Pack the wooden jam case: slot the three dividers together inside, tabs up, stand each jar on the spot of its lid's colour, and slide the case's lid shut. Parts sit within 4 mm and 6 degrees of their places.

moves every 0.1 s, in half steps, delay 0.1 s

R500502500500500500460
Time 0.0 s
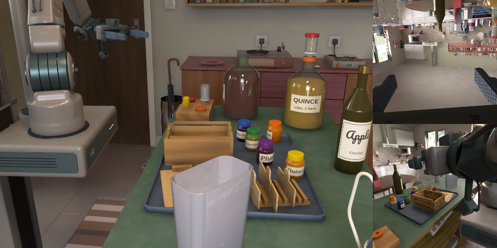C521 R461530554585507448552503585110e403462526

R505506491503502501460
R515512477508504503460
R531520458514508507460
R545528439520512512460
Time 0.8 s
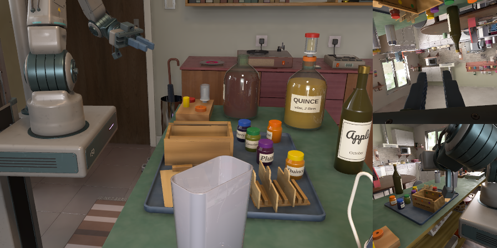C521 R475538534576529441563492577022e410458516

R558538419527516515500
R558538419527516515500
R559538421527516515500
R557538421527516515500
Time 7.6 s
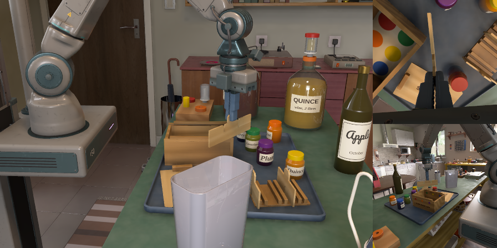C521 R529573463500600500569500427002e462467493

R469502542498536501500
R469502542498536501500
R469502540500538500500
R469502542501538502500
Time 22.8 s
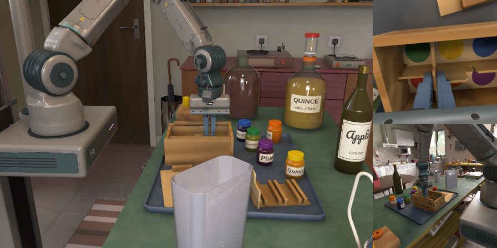C521 R519597489501600500400501505006e464482529

R498464501
R500456500e467478504
R503452497500500500516
R508460477500498500500
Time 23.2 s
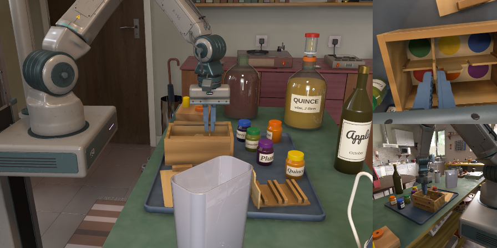C521 R518589489502600500400502505006e460479529

R518470452500496500500
R528486424500496500500
R535502409500494500500
R536508402501492502500
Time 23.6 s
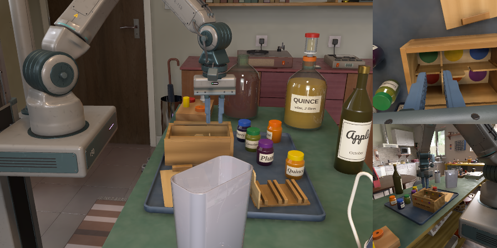C521 R523582477502600500400502502022e465478521

R536508402501492502500e557524449
R536508402500494500500
R536508402500494500500
R538506399500494500500
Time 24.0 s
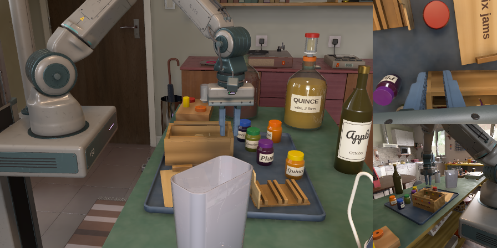C521 R530583459501600500400501498022e475482512

R536508402499494498500
R534516411499494498500
R530526424500494500500e540538448
R518534452
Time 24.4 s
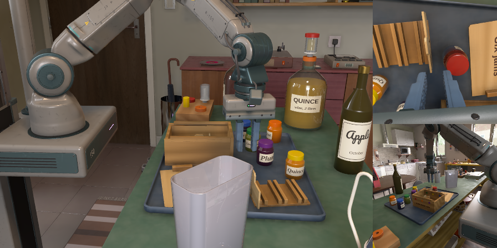C521 R537585438501600500400501493022e485489497

R507536480
R501522497
R500510500
hold
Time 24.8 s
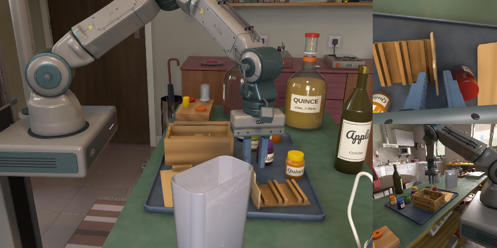C521 R540591431500600500400500492022e490495493

hold
R500512500497498499500
R500522500
R500528500
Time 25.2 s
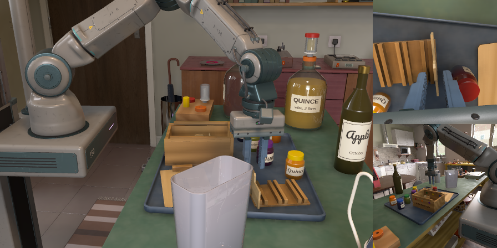C521 R540592431501600499400501491022e490495493

R498528501
R498524501
R500516500
hold
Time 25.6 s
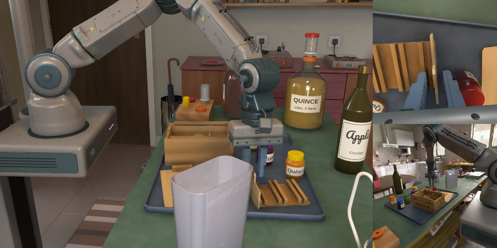C521 R540597432501600499400501491022e491497492

R500504500
R500502500500500500478
hold
hold
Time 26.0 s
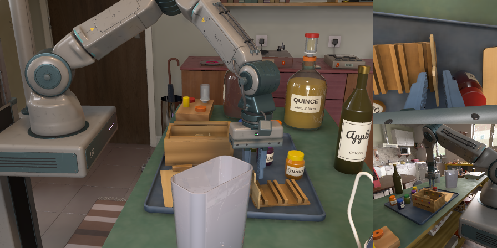C521 R540598432501600499400501491007e492498492

hold
hold
R500494500
R500482500
R500470500
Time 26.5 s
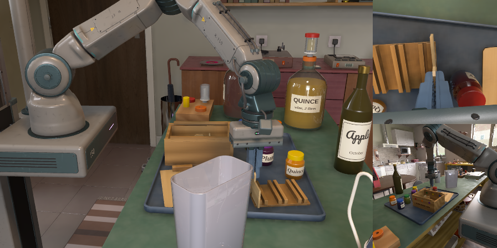C521 R540596431501600499400501491002e491497492

R500462500
R499448503
R495434509e474466517
R484424526500502500500e461456531
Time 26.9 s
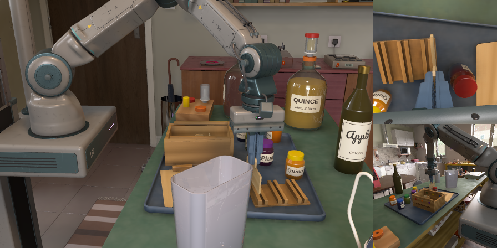C521 R540586432501600499400501491002e488493493

R470424549e447444545
R455446571498504501500e437442557
R446472586496506501500e431448564
R444492593496508501500e427456565
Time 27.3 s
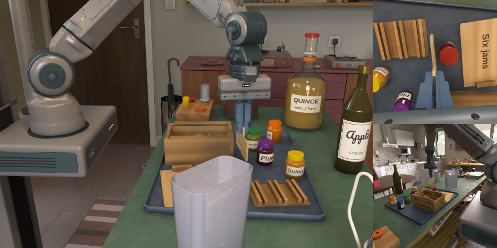C521 R531572446501600497400501494002e474480506

R442500594498508501500e425462562
R440502593498506501500e424466558
R441502594498506501500
R441502594498506501500
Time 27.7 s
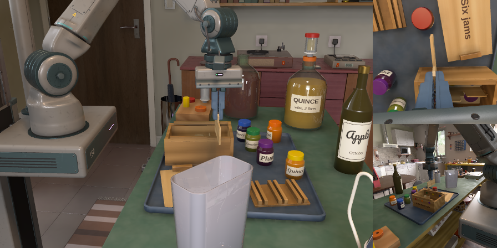C521 R520572464501600496400501498002e463474516

R442502594498506501500
R445502589498506501500
R449504583498506501500e426490542
R465512559498504501500e450498532
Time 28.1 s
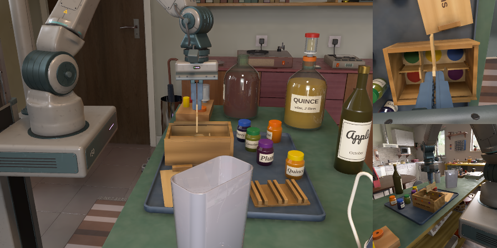C521 R507572484501600494400501503002e445469525

R481520533
R492516512501502502500
R497508503
hold
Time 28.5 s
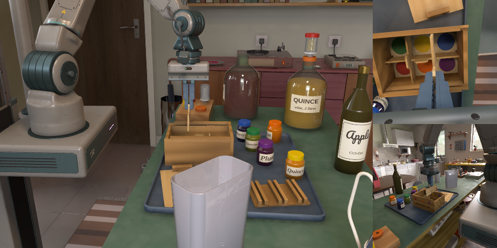C521 R503575491500600494400500505002e439469530

hold
R503508497
R504514499
R502518499
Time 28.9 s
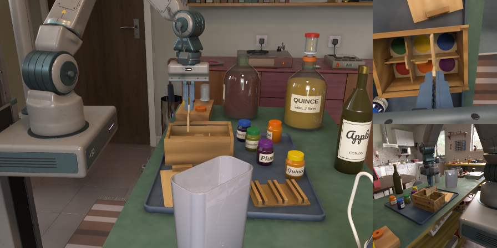C521 R504576490500600494400500505002e440469530

R500516500499500498500
R501510502
R501508504502500499500
R501510502504500500500
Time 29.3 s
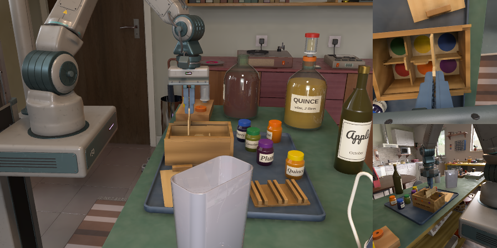C521 R504578491501600494400501505002e441470531

R499514498506500500500
R500522496508500499500
R500532496508500499500
R500538496
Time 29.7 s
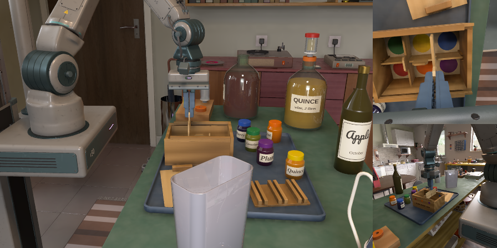C521 R504581491501600499400501505002e444470528

R499542498
R500540500
R501536497
R501530497
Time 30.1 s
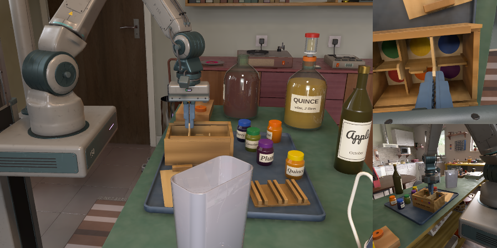C521 R504589490501600500400501505002e450472528

R500528500
R500528500
R500530500
R500532500
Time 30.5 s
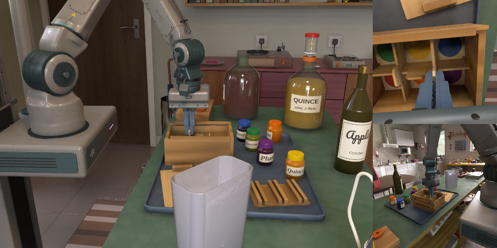C521 R504595490501600500400501505002e455475528

R499534498
R500534500
R500530500
R500532500e514514507
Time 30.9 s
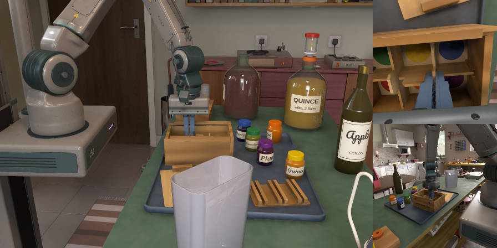C521 R504598490502600500400502505002e457476528

hold
hold
hold
R500518500
R500504500500500500510
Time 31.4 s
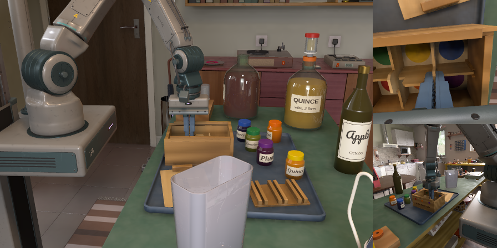C521 R504598490502600500400502505002e457477529

R500502500500500500506
hold
hold
R502500499
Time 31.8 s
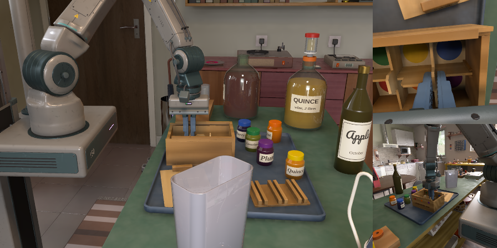C521 R504598490501600500400501505006e457477528

R500492500
R499482498
R499472498
R500464500
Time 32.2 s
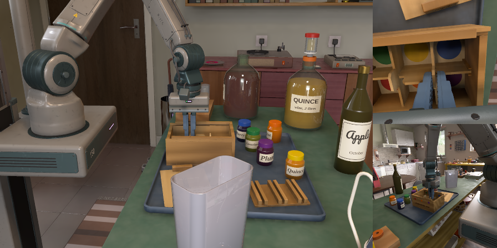C521 R504595490502600500400502505006e454474528

R500456500
R504452500500498500540
R528460493500492500540
R556472484500486500535
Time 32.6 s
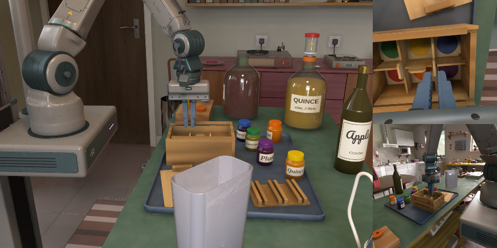C521 R505585490502600500400502504037e448471526

R583488476500480500500e550524495
R601502473500476500500
R609508472500474500500
R611510471500472500500
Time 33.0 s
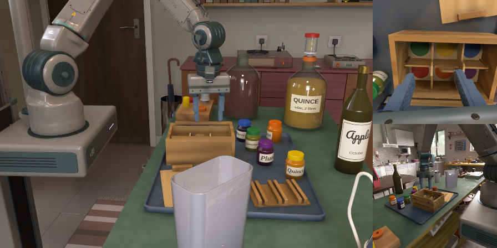C521 R520582486501600500400501491056e458476525

R609508470500472500500
R607508471500474500500e572552469
R603514472500474500500e568556466
R591522475500476500500e561554465
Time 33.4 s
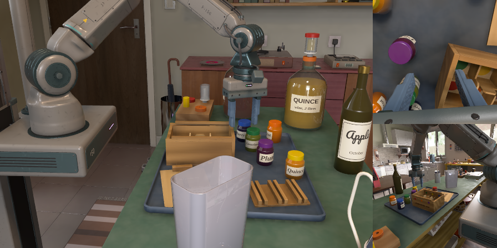C521 R544583479500600500404500471056e476487519

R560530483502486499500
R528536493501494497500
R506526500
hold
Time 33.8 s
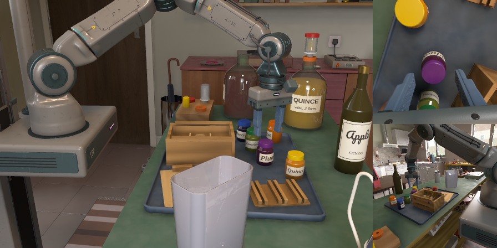C521 R557589475500600500408500460056e486497514

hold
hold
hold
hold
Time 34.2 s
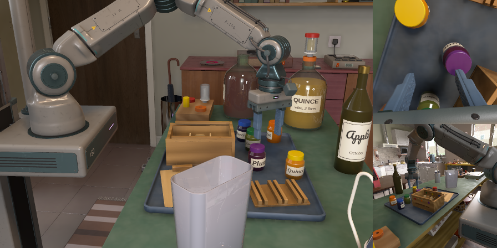C521 R557590475501600500408501460056e486497514

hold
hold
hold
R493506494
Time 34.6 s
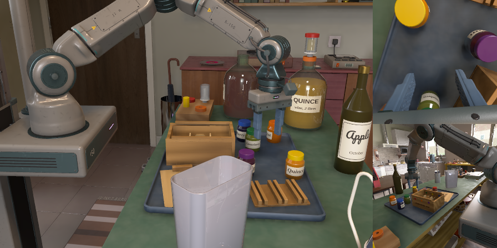C521 R557590475501600500408501460056e486497514

R489512487
R488520485
R491530488
R494532496
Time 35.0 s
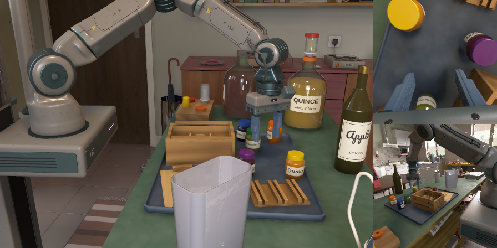C521 R556592473501600500408501460056e486497513

R497526499
R499516498
hold
hold
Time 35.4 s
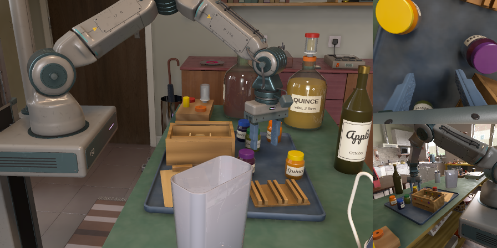C521 R555597473501600500408501460056e488499513

R500500500500500500460
R500502500500500500460
R500502500500500500460
R500502500501500502483
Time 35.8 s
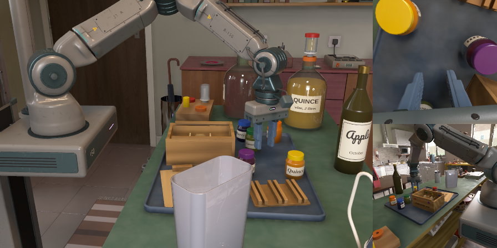C521 R555597473501600500408501460017e488499513

hold
hold
R498500501
R498492501
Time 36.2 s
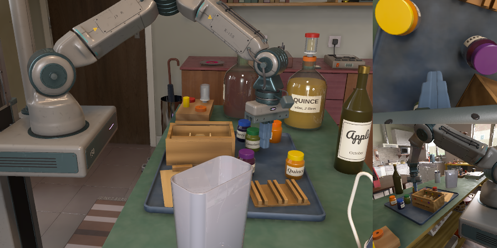C521 R555597473500600500408500460000e488499513

R500482500
R500466500
R500452500
R493428503500498500500e469462508
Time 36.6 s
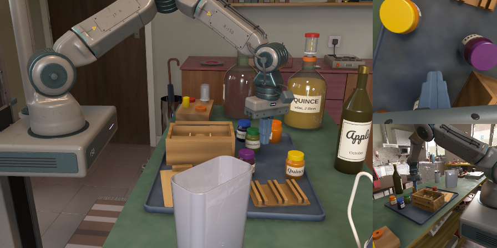C521 R555592473500600500408500460000e487497513

R480412508
R454416520500492500500
R427436529500488500500
R409464536500486500500
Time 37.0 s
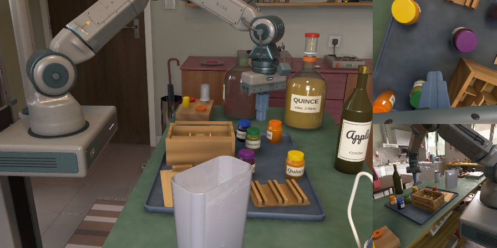C521 R548574476501600500410500456000e473482515

R400488542500484500500
R398500542500484500500e409442514
R397502543499484503500
R397502543499484503500
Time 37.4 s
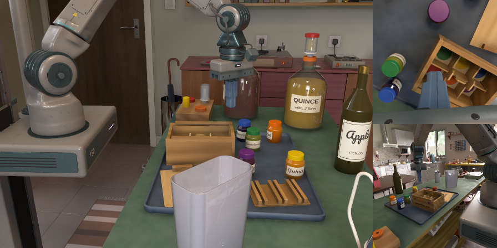C521 R529570483501600500415501447000e459472518

R398502542500482500500
R401502539500484500500
R409504536501486502500
R436512528501490502500
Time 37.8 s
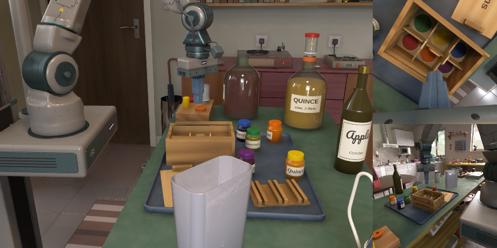C521 R507570493501600500422501437000e439461514

R465520514500494500500e474492493
R485516506e490498502
Re495498498
hold
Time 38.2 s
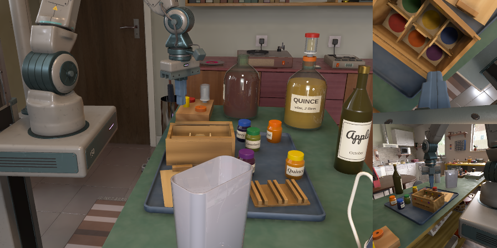C521 R498573497501600500426501433000e432459512

hold
hold
hold
R517504493500502500540
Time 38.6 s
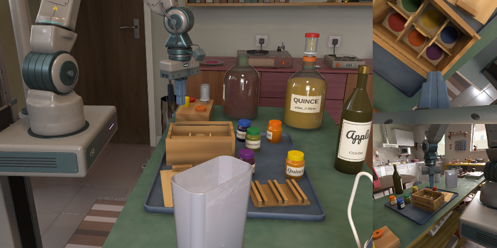C521 R498573497501600500426501433000e432459512

R537504485500504500540
R561506476500510500540
R580506468500514500516
R592508461500514500500
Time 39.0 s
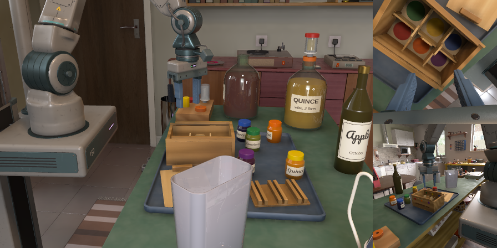C521 R505573494501600500423501436053e439462515

R598508459500514500500
R600508458500516500500e584550510
R600506458500516500500e583554504
R602506458500516500500e579554493
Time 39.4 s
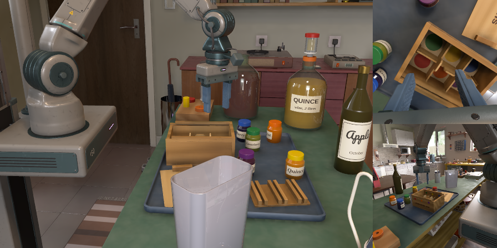C521 R525574485500600500416500445056e458472519

R600506458501516497500e577554483
R594508461501516497500
R585510464499514498500
R559518475
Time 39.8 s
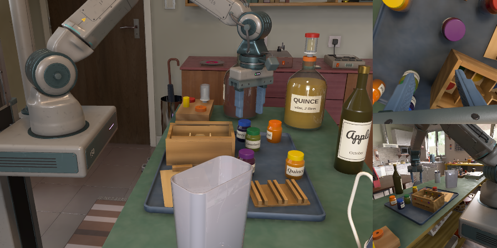C521 R547575476500600500410500456056e475484516

R530526488499504498500
R510518498
R502508499
hold
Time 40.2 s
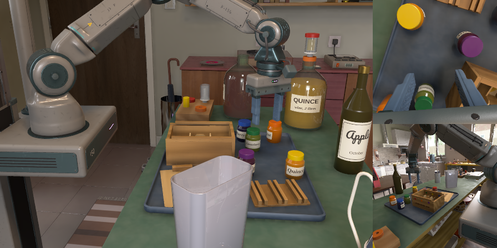C521 R555579473501600499409500460056e482491513

hold
R489504489
R476506477
R460510460
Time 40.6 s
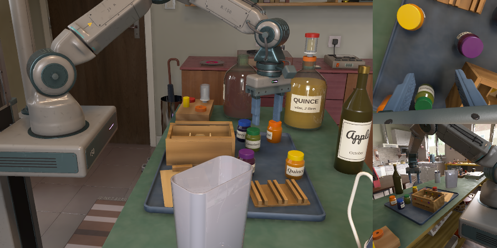C521 R554579472501600499409501459056e482491513

R450514449501500502500
R449530447
R455544457
R473546474e506506493
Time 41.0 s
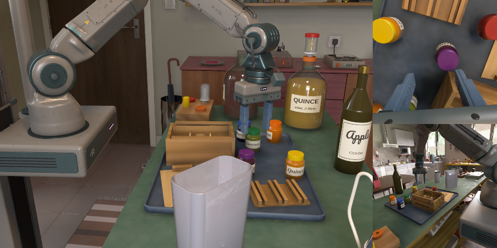C521 R543584461500600500409500459056e481487508

R489538489
R499522498
R500508500
R500502500
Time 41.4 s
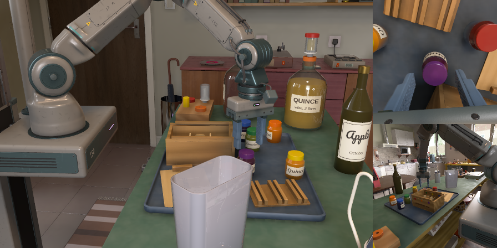C521 R541590459500600500409500459056e482489508

hold
R500504500
R500514500
R500524500499502498500
